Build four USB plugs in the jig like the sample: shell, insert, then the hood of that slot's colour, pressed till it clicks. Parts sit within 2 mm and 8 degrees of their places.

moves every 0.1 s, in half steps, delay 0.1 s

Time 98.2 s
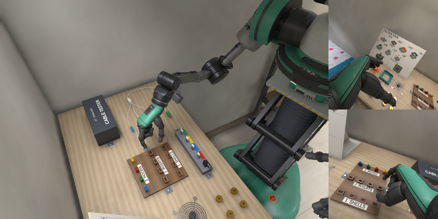C546 R484665362518591462409501460022t515526625i515582625m507543574r490540566l479539560e554653447 L579613299424560524526495596096t515512623i521394624m504394625r487393622l472396602e675651315

R409512457481506495500t500503500i500488500m500500501
R431524468485506497500i500488500
R456538481i500499500r500500499l500500499
R480542491t500508498i500495499m500500498r500500498l500500498
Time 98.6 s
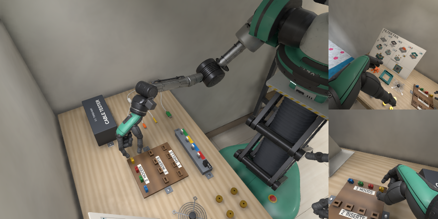C546 R470668355520586453408501462013t516528624i515569625m507543575r490540567l479539560e549648438 L579613299424560524526495596096t515512623i521394624m504394625r487393622l472396602e675651315

R493538497t500501500i500496500m499500500r500500499l501500500
R500526500t500502499i500495499m500500499l501500500
Rt500496501i500500501m500500501r500500501l500500501
R500502500t499500500i500499500
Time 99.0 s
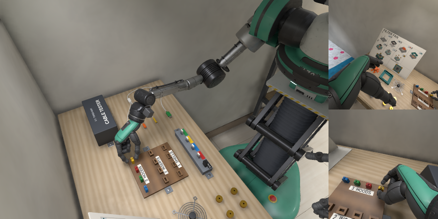C546 R469675354519586452407500462008t515531624i516565625m506543574r490540566l479539559e549647436 L579613299424560524527495596096t515512623i521394624m504394625r487393622l472396602e675651315

Rt500505499i500495499m500500499r500500498l500500499
Rt500499500i500499500m500501500r500501500l501500500
R500500502t500503501i500497501r500500501
R500502502i500498501m500500501r500500501l500500501
